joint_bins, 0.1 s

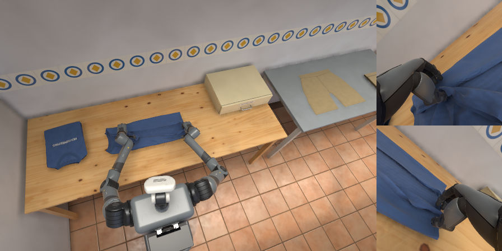R joints 16 44 -27 88 25 -43 31, 647 -334 838, 14 1 -99, 99 1 14, 31, tips 17 23 124, 26 71 124, 6 71 125, -15 70 121. L joints 39 19 -39 60 4 -40 48, 759 139 853, 25 -1 -97, -97 4 -25, 33, tips 17 -22 124, 26 -72 125, 6 -71 125, -15 -71 121. Torso joints 707. Base. Camera -113 10 2379, 45 -22 -87, -30 -95 8

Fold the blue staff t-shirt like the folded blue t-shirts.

128 129 129 130 129 126 128 81 128 128 128 128 128 128 128 128 128 128 128 128 128 129 128 131 129 126 127 86 128 128 128 128 128 128 128 128 128 128 128 128 128 128 128 128
